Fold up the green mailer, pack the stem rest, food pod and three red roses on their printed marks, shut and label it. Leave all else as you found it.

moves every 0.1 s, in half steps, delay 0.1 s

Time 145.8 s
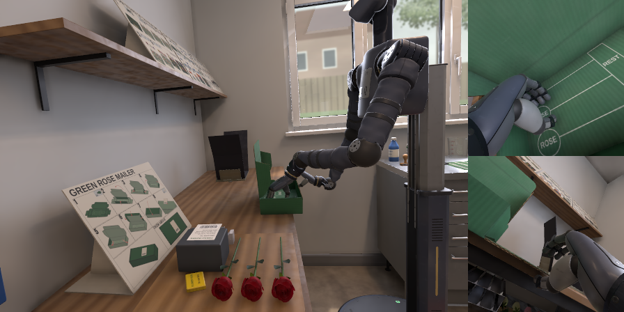C507 R571593641408537514463407506048t515516624i521578625m504579625r488579621l472581609e662530637 L541593543502600504599499485031t515476624i521430625m504431625r487430622l473428609e598532464

R498502501
R496502502500500500500 Lm501485505
hold
hold
R493484499501500497500
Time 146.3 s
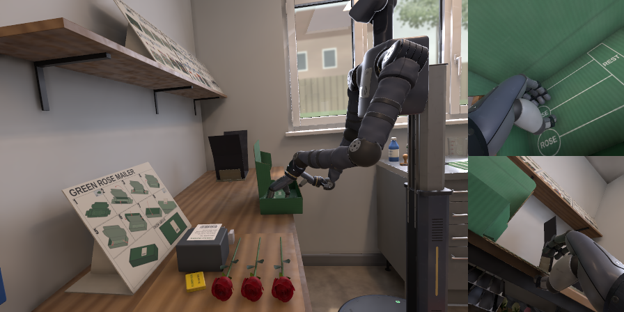C507 R571593641408537514463407506048t515516624i521578625m504579625r488579621l472581609e662530637 L541593543502600504599499485031t515476624i521430625m504431625r487430622l473428609e598531464

R491466500499500494500
R488458502495498487500
R483456498492498480500
R481456490485500476500
R481458481481504476500
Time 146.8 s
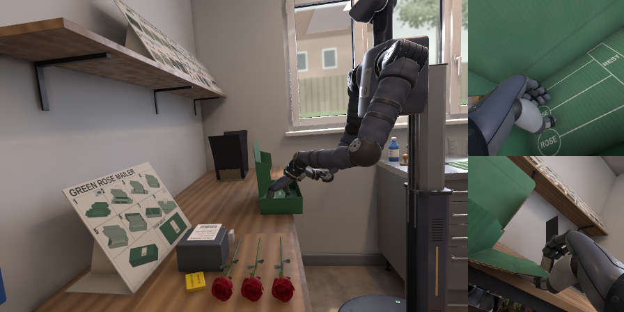C507 R569583641413549511452413510049t515514624i521578625m504579625r488579621l472581609e670519649 L541593543501600504599499485031t515476624i521430625m504431625r487430622l473428609e598532464

R483460475478506475500
R482462474475506475500t502502500 Lm500485505
R484468474475508477500t502503500
R485474476475512482500t503503500
R487480480474518484500
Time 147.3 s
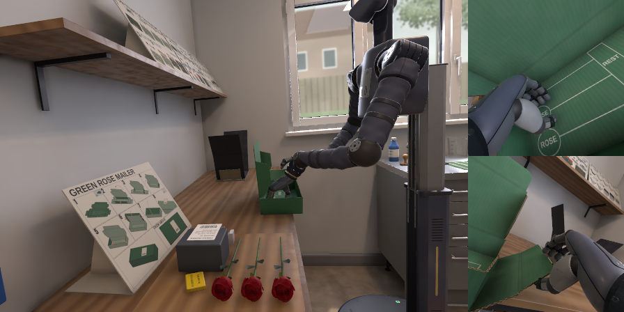C507 R567574634427568503436430531049t513514624i521578625m504579625r488579621l472581609e676512654 L541593543501600504599499485031t515476624i521430625m504430625r487430622l473428609e598531464

R491486482473520487500
R492490484472522490500t504503501
R492490484472524490500t503503501
R492490484472522490500t503503501
R490490485472522490500e491512496
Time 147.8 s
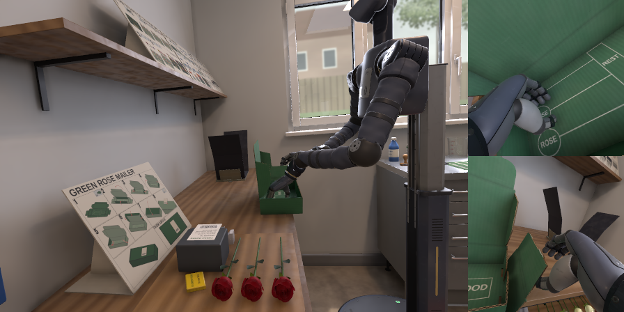C507 R566570628435576497437449559048t515515625i521578625m504579625r488579621l472581609e677515651 L541593543501600504599499485031t515476624i521430625m504430625r487430622l473428609e598532464

R491494482473524492500t503502500e488518490 Lm500486505
R492498480473524492500
R491500478474524493500t502500499
R490500476474524493500t501499499
R489502474474524493500t501498499
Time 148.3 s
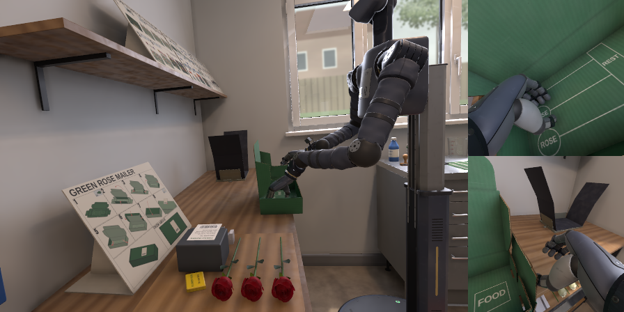C507 R565568622439579490450472582045t516519624i521578625m504579625r488579621l472581609e674521646 L541593543501600504599499485031t515476624i521430625m504430625r487430622l473428609e598532464

R491506473474524493500t500497500
R489508470471522492500t503495500 Lm501487505
R484510465471522492500t505492501
R481516465472522490500t507489501e473532462
R479524468472520485500t506486502 L504526495
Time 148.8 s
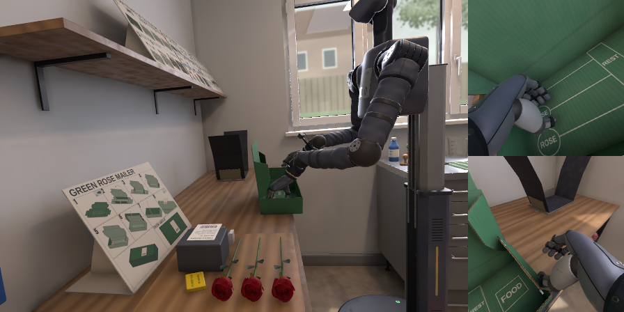C507 R564569615442579482468499595040t514523623i521578625m504579625r488579621l472581609e670530636 L541593543501600504599499485031t515476624i521430625m504430625r487430622l473428609e597532464

R481532476476518483500t504486502
R480538483479516482500t502487501 L504526498
R478542489484510482500
R478544493492506484500t499495500
R479542499502506483500t498498500
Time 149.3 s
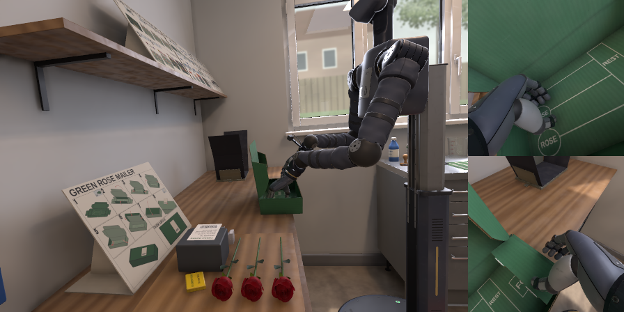C507 R559579610452583473484522596056t519508624i521579625m504579625r488579621l472581609e661536628 L541593543501600504599499485031t515476624i521430625m504430625r487430622l473428609e598532464

R479540504511506478500t497502500i500498500r500498500l500497500e452512482
R480538508517504477500t498521498i499490498m500496499r500495500l500494500
R481534510521504475500t500539492i499482496m500491498r500501500l500501500
R486528507527504479500t502540491i499483496m500491498r500497500l500497500
R489522506533504485500t501528493i500486498m500492499r500497500l500497500
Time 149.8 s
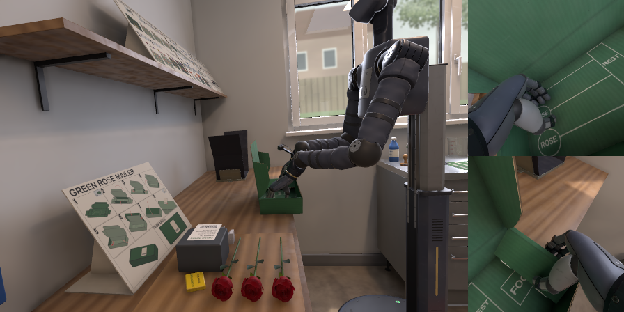C507 R556587611468594487491511599029t517527623i520569623m504573624r488577621l472579609e648538622 L541593543501600504599499485031t515476624i521430625m504430625r487430622l473428609e597532464

R492520502535504489500t500508498i500489499m500493500r500488500l500488500 Lm500487505
R492522502532502488500t499499501i500492500m500496501r500489500l500490500
R491524505520502492500t498495502i500494500m500499501
Rt497494502i501496500m500502501
Rt497495502i501498500 Lm499489505
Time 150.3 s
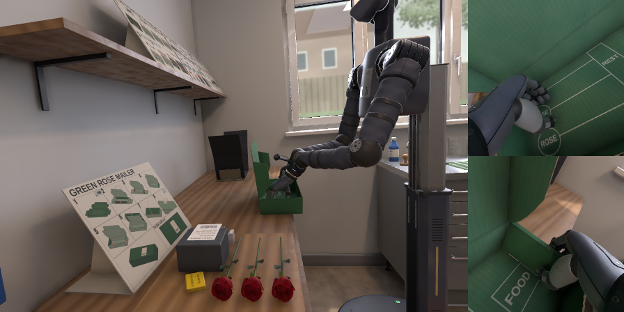C507 R555590612476596512494486599022t517528623i520566625m504566624r488564621l472567609e641540616 L541593543501600505599499485031t515476624i521430625m504430625r487430622l473428609e597532464

Rt498497501i501500500m500502501
Rt498501500i500497499
Rt500517495i499490497m500497499 Lm500487505
R497504504t502533488i499482494m500492497
Rt503537484i499480492m500491496
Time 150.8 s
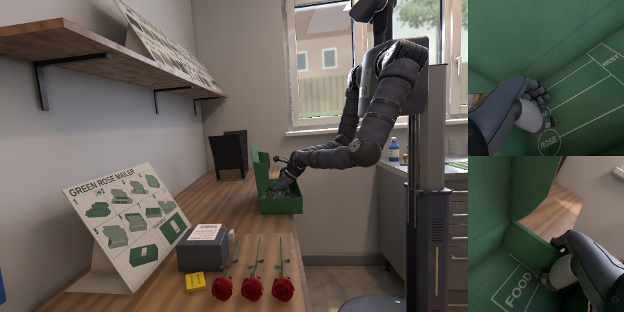C507 R555591612476596512494486599024t516526623i521565625m504566624r488564621l472566609e641540616 L541593543501600504599499485031t515476624i521430625m504431625r487430622l473428609e597532464

R497504506t503537484i499475491m500490497r500499500l500498500
R496502509500498500500t503536483i499473489m500490497r500496500l500495500
R495502507t504531485i499472488m500490497r500495500l500494500 Lm501487505
R495502503t502522490i499476490m500492498r500494500l501494500
R496502505t502526487i498474488m501492497
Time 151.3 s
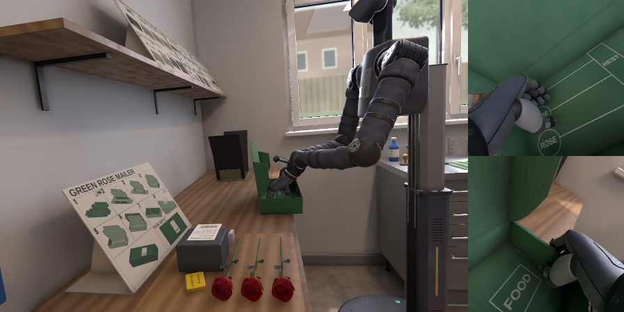C507 R555591613476596512493486599003t518541620i522560624m504557622r488560621l472561609e641540617 L541593543501600504599499485031t515476624i521430625m504431625r487430622l473428609e597532464

R494502505
R494504505t501530485i496472487m501490497r500496500l500497500 Lm500487505
R497504506m500490496
R497504508
R496506509
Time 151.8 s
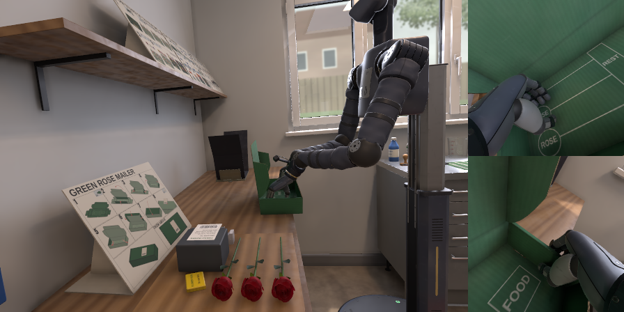C507 R555591614476596511493486599002t517539622i521558625m504555623r488554622l473556609e641539618 L541593543501600504599499485031t515476624i521430625m504431625r487430622l473428609e597532464

R497506511501500497500t502532483i499473486
R498506513
hold
R498508514e499496512
R499508516
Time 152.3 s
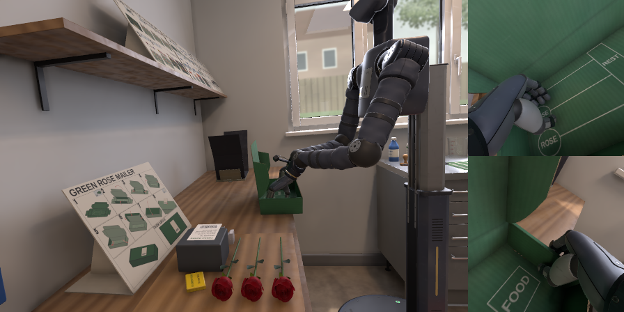C507 R555591614476596511492487599002t517538622i520556625m504554623r488554621l473556609e641539618 L541593543501600505599499485031t515476624i521430625m504430625r487430622l473428609e597532464

hold
Lm499487505
hold
hold
R498510510508502498500
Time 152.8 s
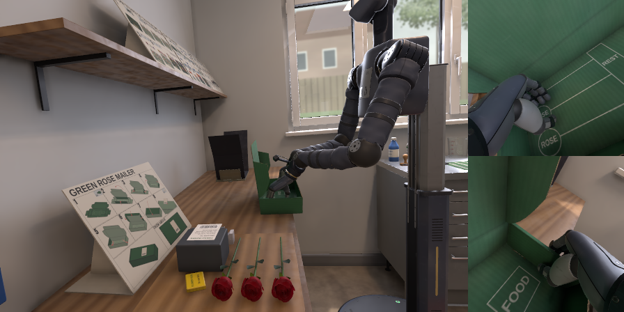C507 R555591615476596511492487599002t517538622i520556625m504554623r488554621l473556609e641539619 L541593543502600505599499485031t515476624i521430625m504430625r487430622l473428609e597532464

R499510507514500497500 Lm499487505
R498512505516500496500
R498514505516502496500t500525489i499480490m501494497
R498512505507502496500t500509497i500493497m500498499
R497510504499500498500t500499500i499500500m500501500r500501500l500501500
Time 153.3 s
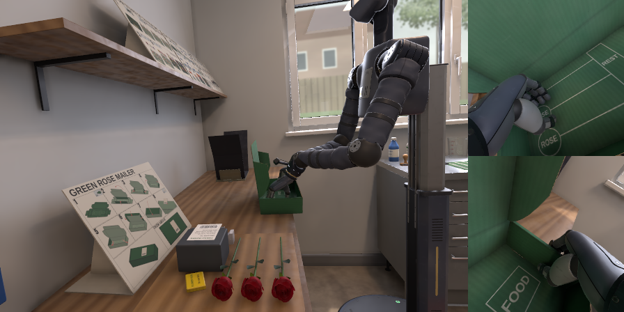C507 R556591615477595522493476597003t519538622i524558625m505554623r488554621l473556609e639539616 L541593543501600505599499485031t515476624i521430625m504430626r487430622l473428609e597532464

R495510503495500498500t498498500i497501500m499502500r500503500l500503500
R496508502493500499500t499496500i499502500m500503500r500504500l500504500
R495504498492500502500t499496500i499504500m500504500r500505500l500505500
R495498496492500502500t498490501i499511500m500511501r500510500l500510500 L504526491
R496480497492500497500t497491502i500509500m500511502r500510500
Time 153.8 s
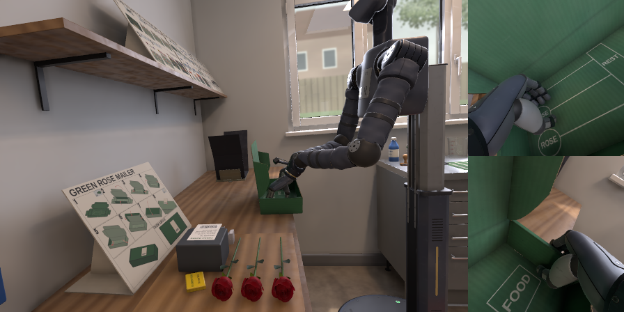C507 R555592614476596515493483598015t518531623i520563625m504560623r488560621l472563609e640539617 L541593543502600505599499485031t515476624i521430625m504431625r487430622l473428609e597532464

R496462500491500496500r500510500l500509500
R494454501491500496500m500504501 L503526494
R495454498491502496500e492494515
R493458495490502494500
R491464487489502492500
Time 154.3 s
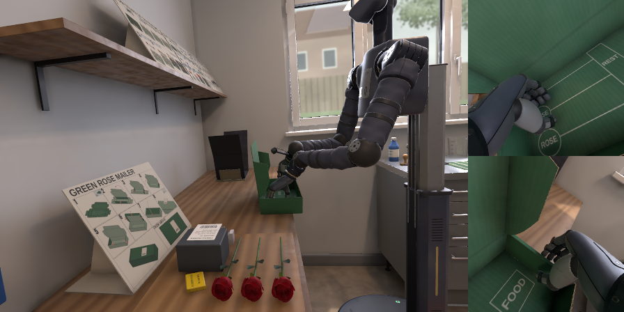C507 R555580613480598507493492599030t515524624i521569625m504569625r488570621l472571609e639538620 L541593543502600505599499485031t515476624i521430625m504430625r487430622l473428609e597532464

R487472475488506490500 Lm499487504
R486482469488506490500
R489492479
R494498492498502496500
hold
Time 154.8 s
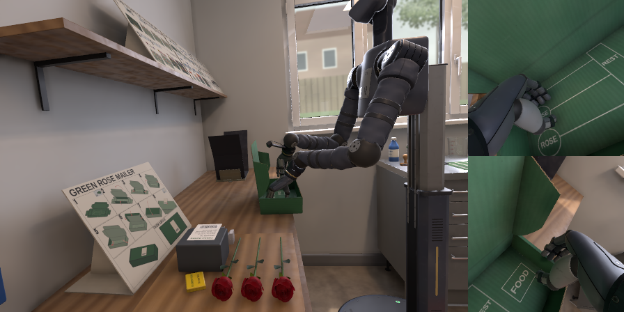C507 R554575608487599500496500600030t515524624i521569625m504569625r488570621l472571609e634538616 L541593544502600505599499485031t515476624i521430625m504430625r487430622l473428609e597532464

hold
R496512502 Lm500488505
R498522501501500502500
R497522499
R496520497
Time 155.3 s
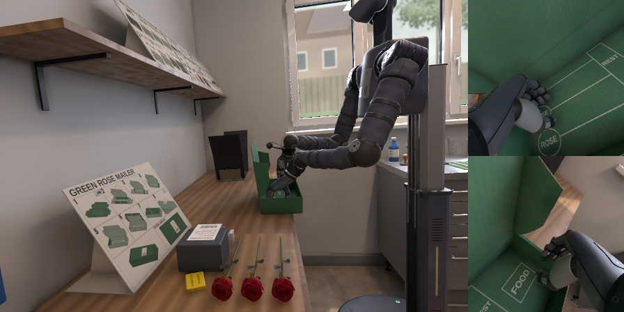C507 R554577608485599501497499600029t515524624i521569625m504568624r488569621l472571609e634539615 L541593543502600505599499485031t515476624i521430625m504430625r487430622l473428609e597532464

R496526493m500502501
R496530493r499501502
R496530493m500503502r499501502
Lm500490504
Rm500504502r499500503
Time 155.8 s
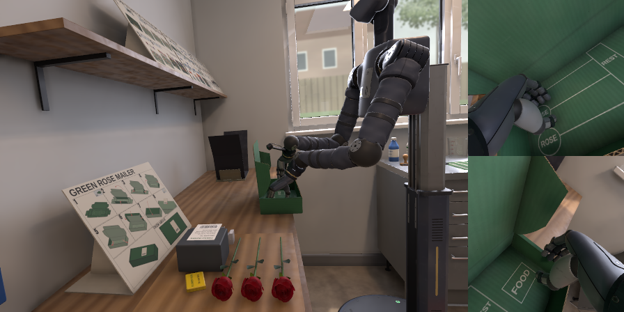C507 R554577608486599502497497600029t515524624i521569625m504568624r488570620l472571609e634539614 L541593543501600505599499485031t515476624i521430625m504429626r487430622l473428609e597532464

Rr499500503
R498526496m500504502
R497518499m500504502 Lm499491504
R497508499
R498498501r499499502
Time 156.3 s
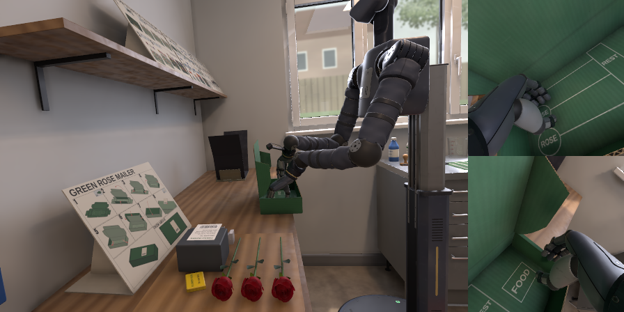C507 R553577607487599502496498600030t515524624i521569625m504570626r487571622l472571609e634539614 L541593543501600505599499485031t515476624i521430625m504430625r487430622l473428609e597532464

R498492501
R498492501m500499500 Lm499490505
R497496499m500498499r501500499
Rr501500498
hold
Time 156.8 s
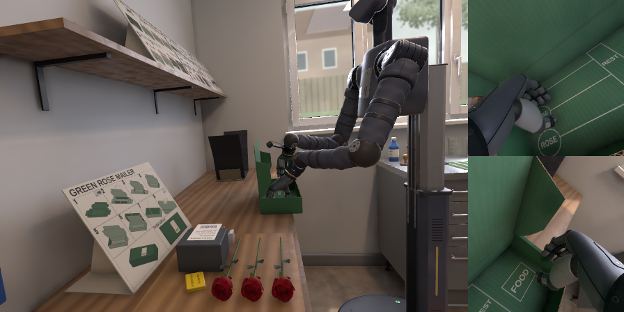C507 R554575607486599500496499600030t515524624i521569625m504570626r488570622l472571609e634539615 L541593544502600505599499485031t515476624i521430625m504431625r487430622l473428609e597532464

R496502500
Rm500499500 Lm500489505
R496506500
R496514500499500498500
R496520497 L505526493
R495520496e500500500
R495520496m500501500e501500502
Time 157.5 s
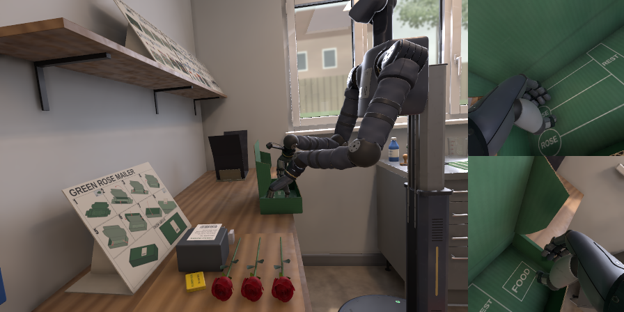C507 R553577607486599500497500600029t515524624i521569625m504568625r488569621l472571609e634539614 L541593543502600505599499485031t515476624i521430625m504431625r487430622l473428609e597532464

R496524497e502500499
R496524497
R498520501497500499500m500503501r500503502
R497518504m499504502r499504502
Rm499505502
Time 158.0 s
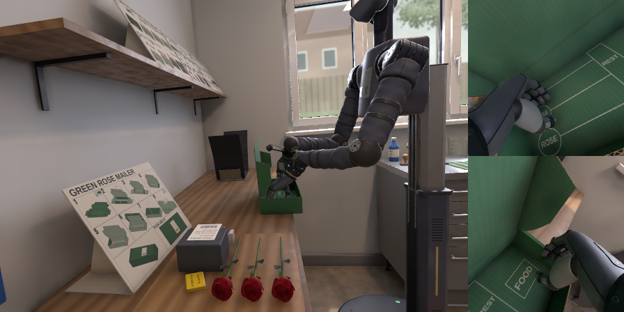C507 R553579606486599500497499600028t515524624i521569625m504566624r488567621l472571609e634539614 L541593543501600505599499485031t515476624i521430625m504430626r487430622l473428609e597532464

Rm499506502r499505502 Lm499490504
R498510505r499506501 L503510494
R498500505m500507502 L503480494
R499490507m500507502r499506501 L497450495499498494500
R500480504m500505502r500503501 L496428500m500502498
R504476500m500499500r501498500 L504428500m501508496e481484490
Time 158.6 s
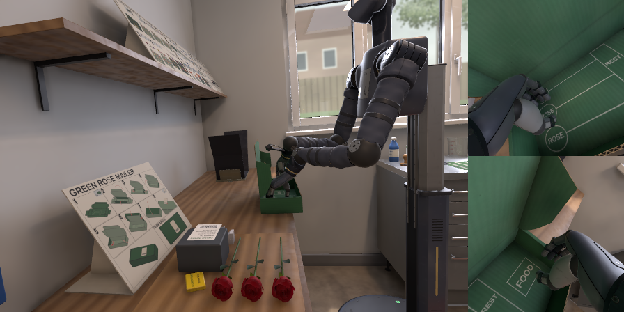C507 R553578606487599499497500600032t515524624i521569625m504573626r487573622l472571609e634539615 L541586543504600504599496485036t515476624i521430625m503421630r487430622l473428609e596530462

R507476496501494502500m500496499r501497499 L508436498m501509496e482486491
R511484494503484501500 L512456496499500503500e494492489
R517494493505474502500 L520480494501500506500
R523500492508468503500r500499500 L529496496499498507500
R528500490508466503500 L531500495499498507500
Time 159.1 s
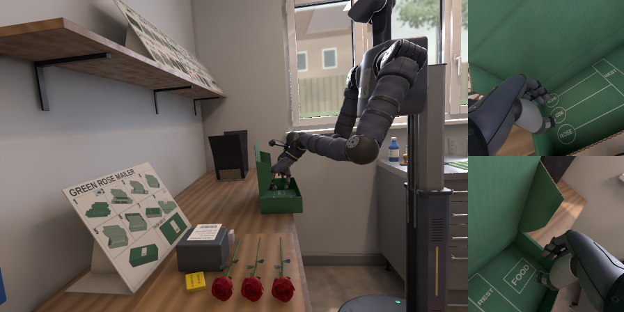C507 R557573605485599501479496598030t515524624i521569625m504570625r488570622l472571609e639538620 L545573542501600504599500486031t515476624i521430625m504430625r487430622l473428609e596529459

R529500487508464503500 L532500492499500507500
R528500488507464501500 L530500493499500507500
R526500489507466501500e530484545 L530500493499500507500
R524500490508466503500 L529500494499500507500
R527500491506466503500 L530500493499500507500
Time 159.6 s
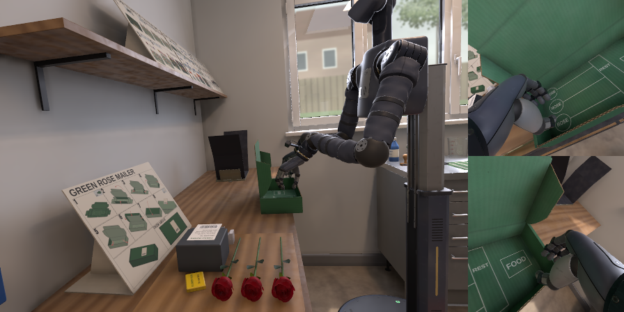C507 R563573602483598503451489586030t515524624i521569625m504570625r488570622l472571609e648534631 L553573540494600504599506486031t515476624i521430625m504430625r487430622l473428609e601531455

R527498491505464502500 L530500493499500507500
R528500490507464501500 L530500493500500509500
R528500488508466503500 L530500493500500509500e514502488
R526500489508466503500 L530500493501500506500
R527500491507466501500 L528500492499500507500
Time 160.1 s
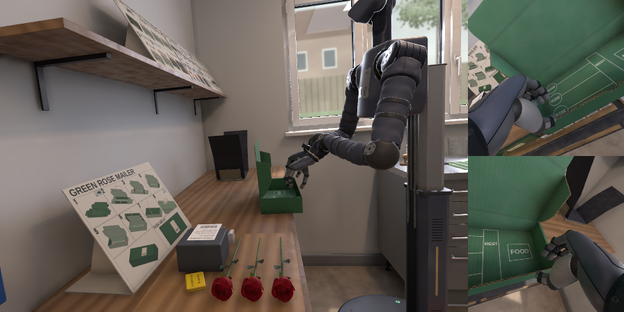C507 R571572599480598504425482564030t515524624i521569625m504570625r488570622l472571609e656528642 L561572538486599504598514486031t515476624i521430625m504430625r487430622l473428609e606532452

R527500491507466501500e516464544 L530500493499500507500
R527498491506464503500 L531500495499500507500
R527498491506464503500 L530498493499500507500
R527500491507466501500 L530498493499500507500
R526504489507466501500 L530504493499500507500
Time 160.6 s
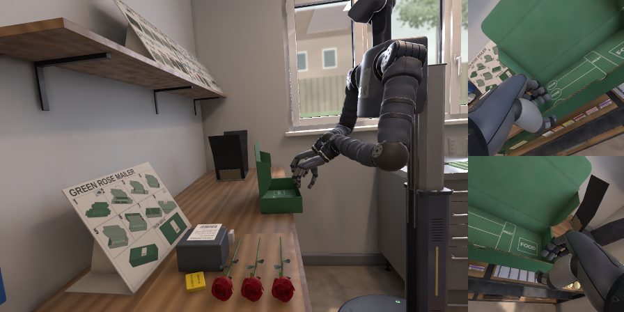C507 R578572597476597504409476534030t515524624i521569625m504570625r488570622l472571609e660518652 L569572536480598503597521486031t515476624i521430625m504430625r487430622l473428609e612534450

R524508490507468501500 L528510492501498506500
R521532493505478502500 L522534495500498504500e517504493
R514570497501490502500 L514572497499500503500e513504500
R508574498 L508572498
R502538499 L504536498
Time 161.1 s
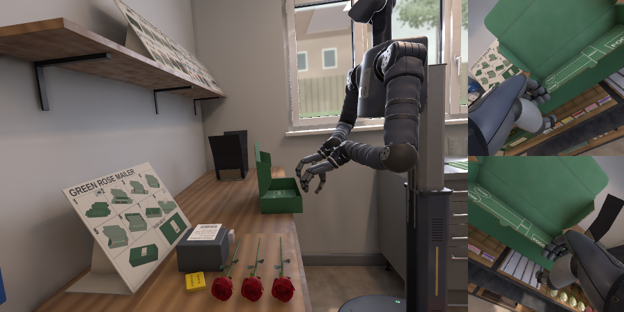C507 R584584595474597503404474513030t515524624i521569625m504570625r488570622l472571609e663517653 L575584535475597503596525487031t515476624i521430625m504430625r487430622l473428609e617535449

R500508500500500500500
L500500500
hold
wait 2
R502498499 L502496499
R504496500 L504496498
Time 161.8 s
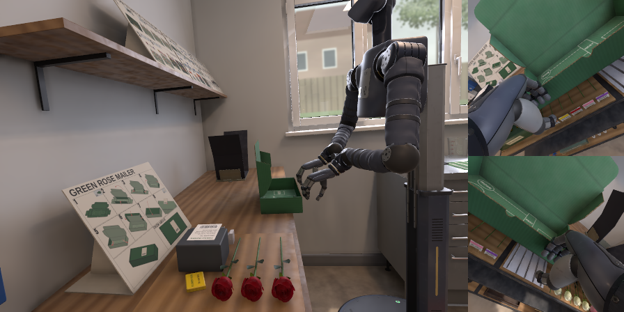C507 R584585595474597503404474513030t515524624i521569625m504570625r488570622l472571609e663517653 L575585535475597503596525487031t515476624i521430625m504430625r487430622l473428609e617535449

L504498498
hold
hold
hold
R484500508 L487502509
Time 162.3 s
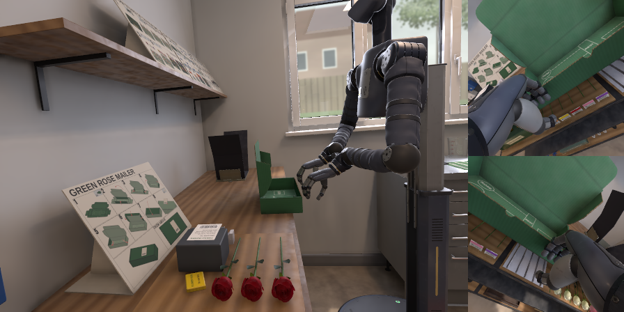C507 R584585595474597503404474513030t515524624i521569625m504570625r488570622l472571609e664517653 L576584535475597503596525487031t515476624i521430625m504430625r487430622l473428609e618535449

R467500515500498500500 L472502515501500502500
R448500516e465502502 L448500516
R428500513500500500500e455508496 L429500515
R418500511e452512491 L419500513
R418500511e453514488 L415500511
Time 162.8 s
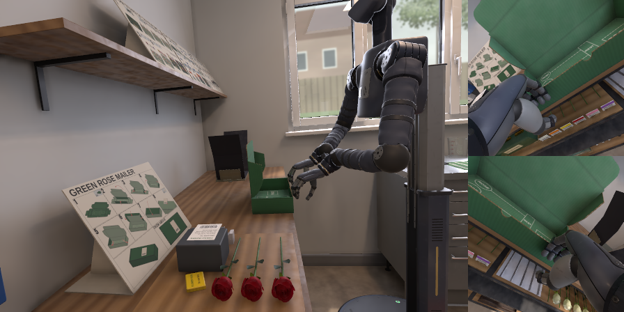C507 R566585599474597503404474513030t515524624i521569625m504569625r488570622l472571609e654518653 L558585539475597503596526487031t515476624i521430625m504431625r487430622l473428609e610535454

R420500510e452512487 L418500511
R422500511500502500500e451510485 L420498510
R431498511e454508486 L430498509
R441498508 L441500508
R454500506 L454500506
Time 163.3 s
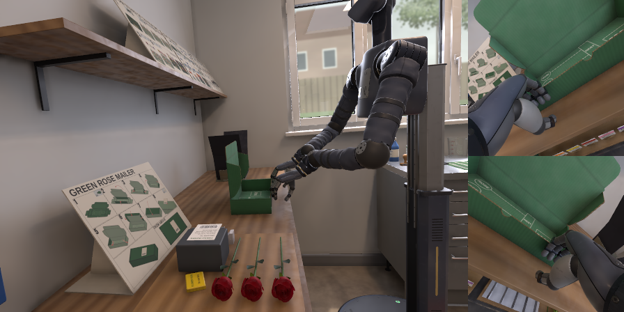C507 R547585601475597503404475514030t515524624i521569625m504569625r488570622l472571609e642521649 L538585541475597503596526487031t515476624i521430625m504431625r487430622l473428609e600532459

R471496504 L471494504
R512470498 L512472498e495492487
R551446494t500495500i500504500m500505500r500505500l500505500 L548446488500502500500t500505500i500495500m500494500r500495500l500495500
R561440509499500498500t500487500i500513500m500513500r500513500l500513500 L542436469499506498500t500512500i500488500m500488500r500488500l500490500
R549444529500500496500t500479500i500520500m500520500r500519500l501517500 L517440450498510496500
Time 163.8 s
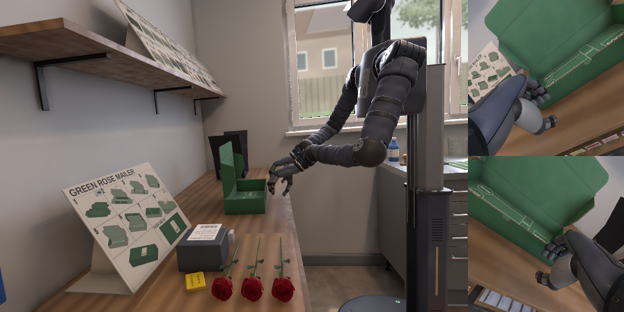C507 R553575602475597503404475514039t515520624i521574625m504574625r488575622l472577610e645516653 L543575539475597504596525485041t515480624i521425625m504425625r487425622l472423610e599529454

R534448543499500494500t500480500i500520500m500520500r500517500l501516498 L491442435497514495500l500493500
R525452552499500494500r500513500 L475444427498516492500e479440416
R524454555499500494500l499506498 L471444427498516492500e480430418
R526452554498500492500 L473442426496518493500
R531450554500500491500t500499500 L475442427496518493500
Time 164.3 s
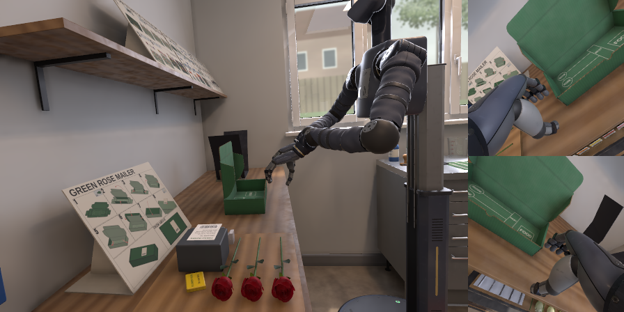C507 R561562616481598502403481514079t515500624i521594625m504594625r488594622l472595607e652498666 L538559519482598505593519470055t515488624i521419625m504419625r487418622l472416610e596513432

R529450555501500493500 L475442427498516492500
R526450554499500494500 L473442426498516492500
R524450555499500494500 L472442424498516492500
R526450554498500492500 L473442426499516494500
R526450554498500492500 L474444425499516494500
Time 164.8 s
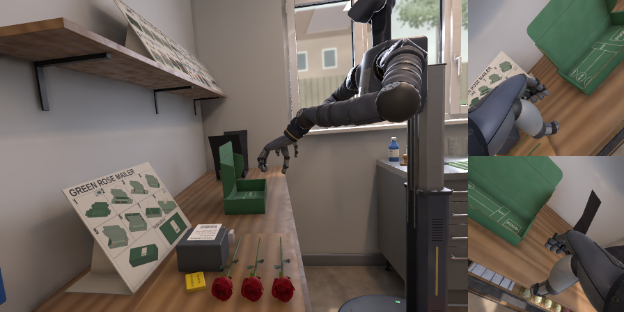C507 R569548631488599502402487514080t515499624i521594625m504594625r488594622l472595607e659473674 L531543499489599505588512455055t515488624i521419625m504419625r487418622l472416610e598492415

R528450553499500494500 L474444425496516493500
R527454551499500494500 L475446432496516493500
R515472533 L486466460500510496500
L494488489
L498500501
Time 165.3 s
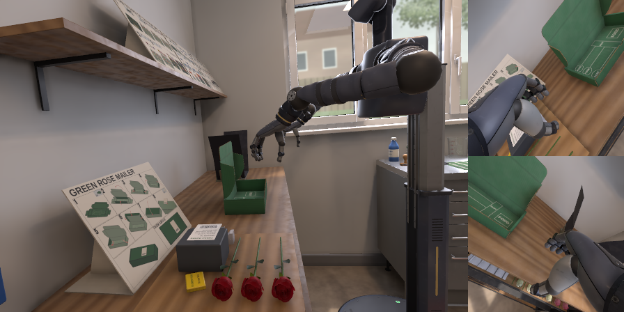C507 R575538641491600501401491514080t515499624i521594625m504594625r488594622l472595607e664454674 L527532485494600505584508446055t515488624i521419625m504419625r487418622l472416610e602481409

hold
hold
hold
R504500498 L504502498
L504504498
